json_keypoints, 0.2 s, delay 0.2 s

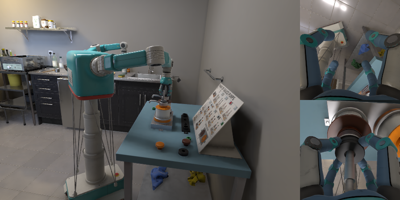R 442 -340 179, 0 0 -100, -99 -13 0, 41, tips 0 -27 121, 27 0 122, 0 27 122, -27 0 122. L 436 385 282, 0 0 -100, 88 48 0, 70, tips 0 42 123, 41 0 123, 0 -41 123, -42 0 123. Base. Camera -279 -1303 500, 50 81 -29, 86 -52 4
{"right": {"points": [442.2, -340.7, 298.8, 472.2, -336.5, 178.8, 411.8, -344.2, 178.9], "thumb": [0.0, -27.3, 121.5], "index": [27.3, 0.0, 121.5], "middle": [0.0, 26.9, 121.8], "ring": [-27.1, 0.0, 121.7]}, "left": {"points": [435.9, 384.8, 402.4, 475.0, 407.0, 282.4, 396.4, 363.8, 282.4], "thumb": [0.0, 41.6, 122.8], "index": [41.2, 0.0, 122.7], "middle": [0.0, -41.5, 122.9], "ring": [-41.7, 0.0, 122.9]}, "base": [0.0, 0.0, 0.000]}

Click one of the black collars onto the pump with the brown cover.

{"right": {"points": [441.4, -340.7, 296.5, 464.2, -337.6, 176.5, 418.5, -343.4, 176.5], "thumb": [0.0, -7.3, 111.0], "index": [-0.7, 0.0, 105.0], "middle": [0.0, -2.1, 104.7], "ring": [1.4, 0.0, 104.6]}, "left": {"points": [435.8, 384.9, 402.2, 474.9, 407.0, 282.2, 396.2, 363.9, 282.2], "thumb": [0.0, 41.3, 122.8], "index": [41.5, 0.0, 122.8], "middle": [0.0, -41.8, 122.9], "ring": [-41.6, 0.0, 123.0]}}
